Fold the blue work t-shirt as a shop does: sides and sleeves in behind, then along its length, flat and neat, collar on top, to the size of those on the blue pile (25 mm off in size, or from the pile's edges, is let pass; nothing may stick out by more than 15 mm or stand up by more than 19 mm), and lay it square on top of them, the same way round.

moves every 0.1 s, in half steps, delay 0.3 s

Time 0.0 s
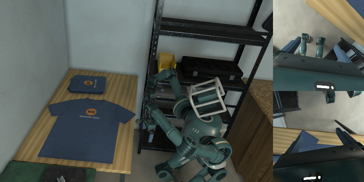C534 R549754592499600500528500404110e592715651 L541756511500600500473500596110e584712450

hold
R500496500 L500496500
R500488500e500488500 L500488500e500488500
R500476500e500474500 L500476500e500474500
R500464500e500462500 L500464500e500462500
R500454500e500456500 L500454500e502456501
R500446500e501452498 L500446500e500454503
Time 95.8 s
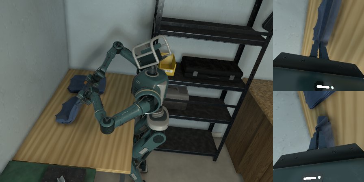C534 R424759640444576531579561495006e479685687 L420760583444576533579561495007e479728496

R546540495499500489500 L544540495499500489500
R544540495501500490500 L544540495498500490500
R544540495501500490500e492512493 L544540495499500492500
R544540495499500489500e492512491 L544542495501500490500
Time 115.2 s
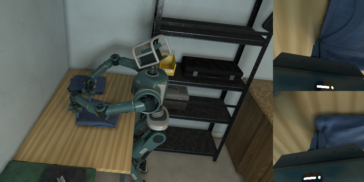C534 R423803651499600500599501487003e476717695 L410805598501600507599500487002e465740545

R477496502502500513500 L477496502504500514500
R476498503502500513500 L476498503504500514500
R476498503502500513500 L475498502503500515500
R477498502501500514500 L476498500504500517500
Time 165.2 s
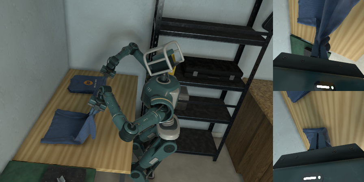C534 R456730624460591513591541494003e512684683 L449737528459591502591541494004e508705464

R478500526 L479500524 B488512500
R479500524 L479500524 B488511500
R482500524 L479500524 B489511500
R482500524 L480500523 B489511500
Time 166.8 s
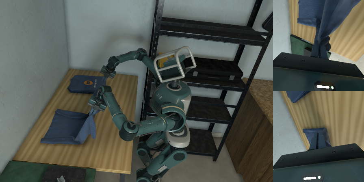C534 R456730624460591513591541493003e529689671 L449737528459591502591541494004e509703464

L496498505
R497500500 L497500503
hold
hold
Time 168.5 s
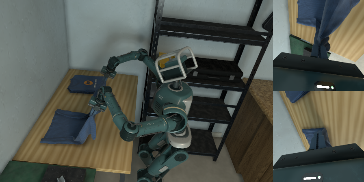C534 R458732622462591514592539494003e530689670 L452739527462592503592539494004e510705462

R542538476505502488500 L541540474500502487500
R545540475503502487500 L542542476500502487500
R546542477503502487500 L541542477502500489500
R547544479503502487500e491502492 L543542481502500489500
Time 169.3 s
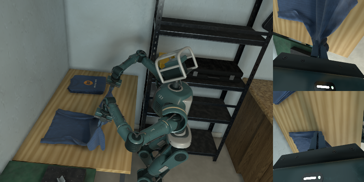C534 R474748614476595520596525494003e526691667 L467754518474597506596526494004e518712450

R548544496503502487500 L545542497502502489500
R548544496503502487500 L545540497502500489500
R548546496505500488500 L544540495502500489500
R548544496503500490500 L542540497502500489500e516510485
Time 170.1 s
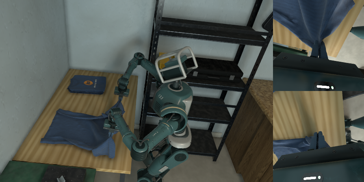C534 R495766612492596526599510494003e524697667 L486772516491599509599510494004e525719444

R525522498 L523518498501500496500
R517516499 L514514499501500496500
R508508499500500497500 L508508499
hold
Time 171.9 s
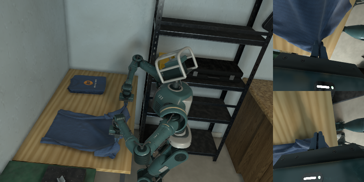C534 R505777611499596527600503494003e522702666 L495781516498599511600503494004e528722442

R527530502501500496500 L526530504500500494500
R529532503500500494500 L529530503
R529534503500500494500 L529530503500500494500
R529532503e497514497 L529530503
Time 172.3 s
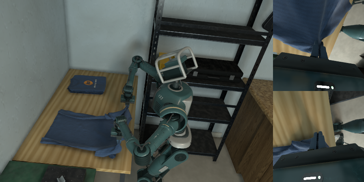C534 R509782612501596527600501494003e522705667 L500786517500599511600500494004e528724442

R529532503500500497500 L527528502500500497500
R528532501498500496500 L530528502500502497500
R530532502500500494500 L530530502500500494500
R530530502 L528530501
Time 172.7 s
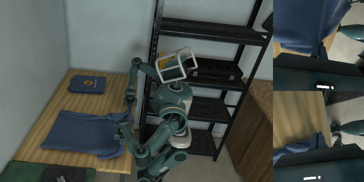C534 R515789613504596528600498494003e521708667 L506792518503599510600497494004e529727442

R528530501500500497500 L530528499500500497500
R527528502500500497500 L528524501500500497500
R524524502500500497500 L526522501
R521520500500500497500 L520518501500500497500
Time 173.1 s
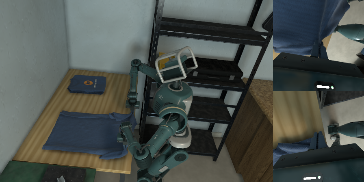C534 R521796613506596527600495494003e521713667 L512798518506599510600495494004e530730441

R516514500 L516514500
R510510501 L511510499
R506506500
L503502500
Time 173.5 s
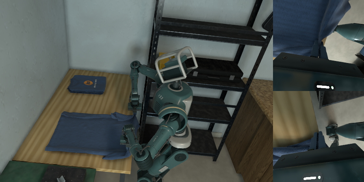C534 R526801614508596527600493494003e521716667 L517803518507599510600493494004e531732441

R500500500
hold
hold
hold
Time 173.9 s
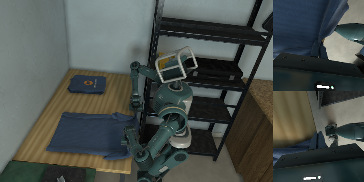C534 R527802614508596527600493494003e521717667 L518803518507599510600493494004e531732441

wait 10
R506500500500500500510 L506502500500500500510
R510500501500500500519 L508502499500500500518
R510500501 L511500499
R510500501500500500514 L511498499500500500515
R511498502 L511498499
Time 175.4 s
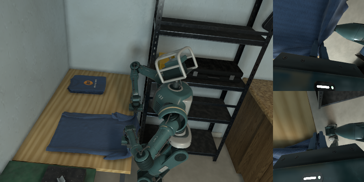C534 R528802614508596527600493494021e521717667 L519803518507599510600494494020e532732441

R511494502500500500509 L508496499500500500509
R510492503 L508494499
R509492502 L508492499
R506486502500498497500 L507486501500502497500
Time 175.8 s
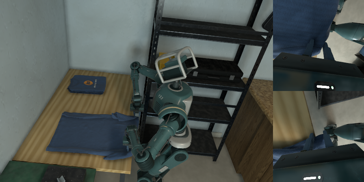C534 R530801614508596527600493494039e521717667 L521803518507599510600493494039e533732441

R503476500498496496504 L503476500500506497504
R498462499497492492500e509470511 L499462502500510497500
R494450500495488490503e512458510 L497448500500512494503
R489442501492484491500e520458517 L493440502500518494500e485472505
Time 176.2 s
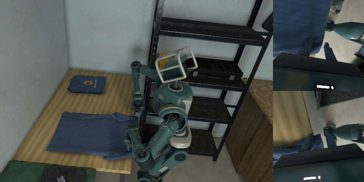C534 R532797614510596526600491496043e522715669 L522799518509599510599492491044e533731440

R484438500492478491500 L486438501500524497500e485468505
R474446499491474492500 L477446502500528503500
R464458498491470498500 L467458498500530506500
R454468498492470501500 L459466496501532511500
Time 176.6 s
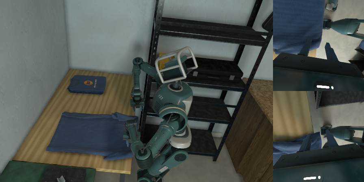C534 R529786614512596524599485508046e526707672 L521788518512599508597490480047e530725441

R449474495492470503503 L451472495500532513503
R441478495495470506500 L446476496501532514500
R439480495495470509500 L440480496500530516500
R434484494495470509500 L437482493498530517500
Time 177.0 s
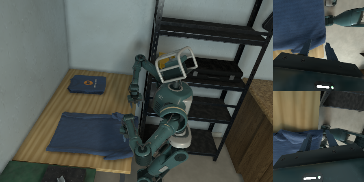C534 R521778614508598520594486530046e529703674 L512780517507600506591496458048e529722441

R433486495497470510500 L436484495497530516500
R431490494498470509500e492490491 L433488495497530516500
R430492493498470509500e489492485 L433490495497530516500
R427494493498468509500e489496488 L430494495497530516500
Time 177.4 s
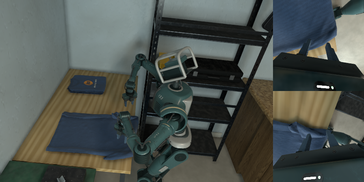C534 R505774612496598517585494553049e528701673 L497776516496600505577506436050e527720443

R425496496498468509500e489500488 L427496496495532515500
R423500497501468508500 L427500496494532513500
R422504496501468508503 L426500497494532513503
R416504496501468508500 L422502496494530513500e480496520
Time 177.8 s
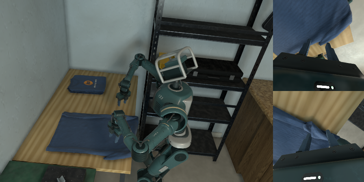C534 R492773611488598515573499569049e526700670 L484775515487599504562511422050e524719445

R412506495501468508500 L418504498494530513500e478496523
R410508497501468508500 L416508496492530512500e475500526
R412512495502468507500 L415510498491530513500e476500525
R412510498502470507500 L415508498491528513500
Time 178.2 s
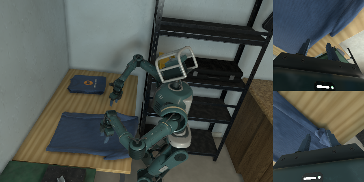C534 R472774610478597511552502585052e522701666 L466776514478598504539512409053e520719449

R412512498502470507500 L418508498492528512500
R410516497502472510500e475516468 L418514498492526509500
R413518497503472508500e475518465 L418516498491524511500
R416518496503474508500e474520462 L421518500491524511500
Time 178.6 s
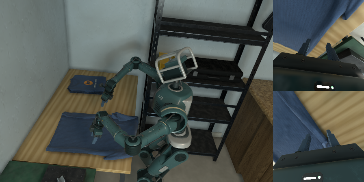C534 R455776609472596508535502594052e517705661 L450777514472596503521509403053e514719455

R423518497502476507500e476520461 L426516500492522509500
R430516498502480507500e480520465 L435516499493518508500
R440516499503484505500e483524467 L446514498495514506500
R456512499503488505500 L460510500496512505500
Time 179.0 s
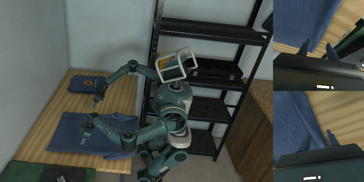C534 R438779608466594504516501599052e512709653 L433781513466594502503504400053e509721463

R472510499502492504500 L473510501497508503500
R486504498 L486504501
R496500499500498500500 L496500499499500502500
hold
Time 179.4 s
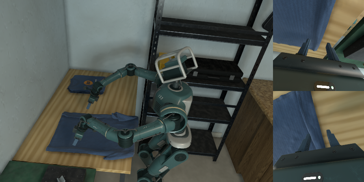C534 R428782608463593503507500600052e509713647 L424783513463593503494501400053e505723469

hold
R500500500 B501500500
B509500500
B522499500
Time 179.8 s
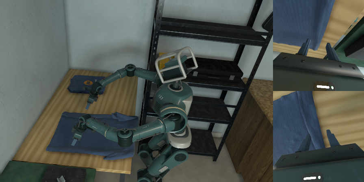C534 R427782608463593503506500600052e509714647 L423783513463593502494500400053e505723470

B531499500
B528499500
B515500500
hold
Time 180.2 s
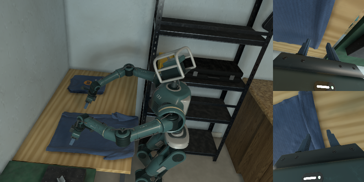C534 R420782609463593503506500600052e501714647 L416783514463593502494500400053e498723470

B499500500
B501500500
B503500500
B505500500
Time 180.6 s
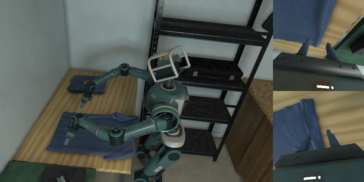C534 R416782609463593503506500600052e497714647 L412783514463593502494500400053e494723471

L500500500 B506500500
B507500500
B508500500
B508500500
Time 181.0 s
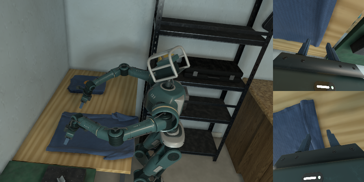C534 R414782609463593503506500600052e496714648 L410783514463593502494500400053e492723471

B509500500
B509500500
B510499500
B510499500
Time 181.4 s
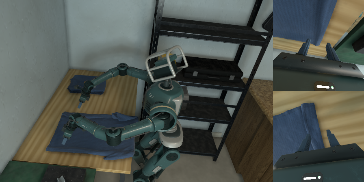C534 R411782609463593503506500600052e492714648 L407784514463593502494500400053e489723471

B511500500
B511500500
B511500500
B511500500
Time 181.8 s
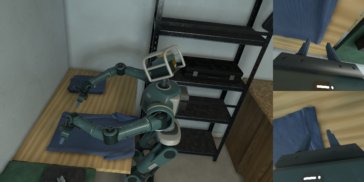C534 R406782610463593502506500600052e488714648 L402784515463593502494500400053e484723471

B511500500
B511500500
B511500500
B510499500
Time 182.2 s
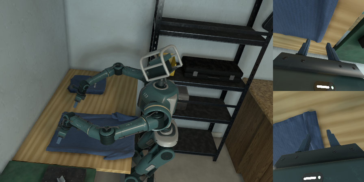C534 R402782610463593503506500600052e483714648 L398784515463593502494500400053e480723472

B509499500
B509500500
B508500500
B507500500
